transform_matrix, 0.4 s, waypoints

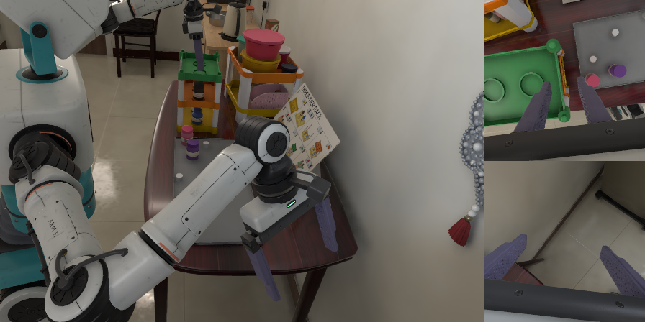R 427 -546 1109, 33 -26 -91, -94 -22 -27, 128. L 587 407 1082, 17 -5 -98, -33 -94 -1, 46. Base. Camera 94 -864 1626, 41 71 -58, 90 -42 12
right matrix: 0.130 -0.936 0.328 0.427 -0.938 -0.223 -0.264 -0.546 0.320 -0.273 -0.907 1.109; gripper: 0.128
left matrix: 0.929 -0.328 0.172 0.587 -0.325 -0.945 -0.048 0.407 0.178 -0.011 -0.984 1.082; gripper: 0.046
base: 0.000 0.000 0.000

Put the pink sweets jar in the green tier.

right matrix: 0.144 -0.933 0.329 0.427 -0.936 -0.237 -0.262 -0.546 0.323 -0.270 -0.907 1.110
left matrix: 0.933 -0.218 0.286 0.545 -0.215 -0.976 -0.042 0.356 0.289 -0.023 -0.957 1.046; gripper: 0.066
